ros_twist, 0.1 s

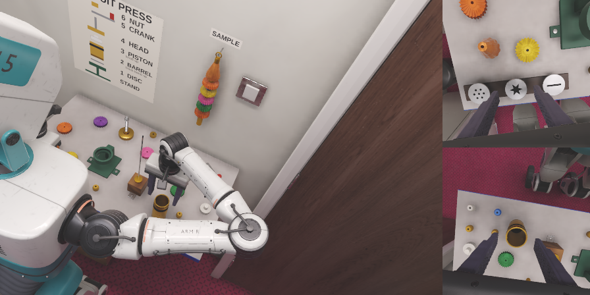R 314 -278 134, 0 0 -100, 0 100 0, 74. L 286 139 54, 0 0 -100, 0 -100 0, 70. Base. Camera -226 -420 1091, 65 3 -76, 33 -91 24

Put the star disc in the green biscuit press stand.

right_twist: {linear: {x: 0.000, y: 0.000, z: 0.000}, angular: {x: 0.00, y: 0.00, z: 0.00}}
right_gripper: {position: 0.074}
left_twist: {linear: {x: 0.001, y: 0.001, z: -0.073}, angular: {x: 0.00, y: 0.00, z: 0.00}}
left_gripper: {position: 0.070}
cmd_vel: {linear: {x: 0.000, y: 0.000}, angular: {z: 0.00}}
